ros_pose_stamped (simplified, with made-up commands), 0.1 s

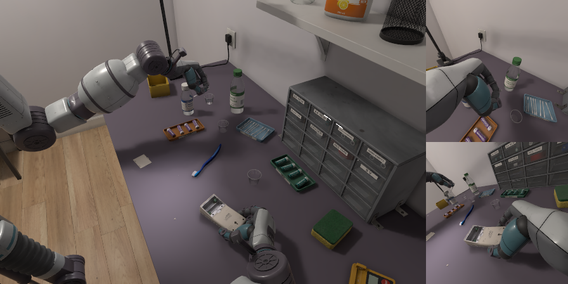R 586 -73 17, -39 68 -62, 87 50 0, 37, tips 23 19 153, 22 96 155, 9 56 78. L 658 417 145, 48 -29 -83, -48 -88 3, 0, tips 24 -49 133, 28 -65 135, 9 -56 79. Camera 412 -498 703, 21 73 -65, 95 -31 -3
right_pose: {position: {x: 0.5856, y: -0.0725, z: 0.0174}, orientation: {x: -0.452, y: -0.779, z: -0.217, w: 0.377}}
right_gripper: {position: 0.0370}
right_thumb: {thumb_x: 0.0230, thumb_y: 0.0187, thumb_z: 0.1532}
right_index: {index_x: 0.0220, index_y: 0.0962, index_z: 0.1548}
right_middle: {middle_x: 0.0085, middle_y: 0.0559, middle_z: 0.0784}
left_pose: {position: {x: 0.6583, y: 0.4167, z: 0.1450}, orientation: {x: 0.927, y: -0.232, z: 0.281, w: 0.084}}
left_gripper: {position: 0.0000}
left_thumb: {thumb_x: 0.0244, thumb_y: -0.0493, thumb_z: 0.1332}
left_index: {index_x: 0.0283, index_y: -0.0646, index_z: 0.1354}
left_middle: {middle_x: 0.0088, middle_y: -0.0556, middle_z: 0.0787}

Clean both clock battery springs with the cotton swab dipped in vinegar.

right_pose: {position: {x: 0.5855, y: -0.0722, z: 0.0173}, orientation: {x: -0.452, y: -0.779, z: -0.216, w: 0.378}}
right_gripper: {position: 0.0218}
right_thumb: {thumb_x: 0.0260, thumb_y: 0.0529, thumb_z: 0.1460}
right_index: {index_x: 0.0266, index_y: 0.0615, index_z: 0.1459}
right_middle: {middle_x: 0.0085, middle_y: 0.0560, middle_z: 0.0784}
left_pose: {position: {x: 0.6899, y: 0.4613, z: 0.1379}, orientation: {x: 0.875, y: -0.269, z: 0.381, w: 0.134}}
left_thumb: {thumb_x: 0.0251, thumb_y: -0.0539, thumb_z: 0.1310}
left_index: {index_x: 0.0290, index_y: -0.0601, index_z: 0.1330}
left_middle: {middle_x: 0.0088, middle_y: -0.0556, middle_z: 0.0785}
